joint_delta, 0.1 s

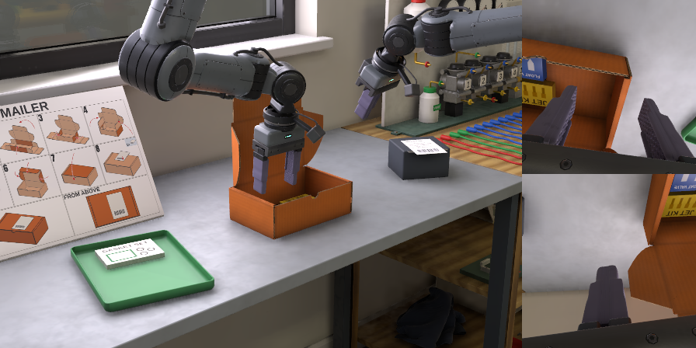R joints -24 33 -25 122 -4 -58 24, 335 -184 206, 48 12 -87, -35 94 -7, 0. L joints 1 28 -56 104 -38 -76 110, 239 84 115, 13 3 -99, -22 97 0, 70. Torso joints 764. Base. Camera -1128 787 659, 85 -42 -32, -44 -90 -1

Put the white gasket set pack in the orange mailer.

R501500499500502499499501 L523608430553555548486500 B500500500
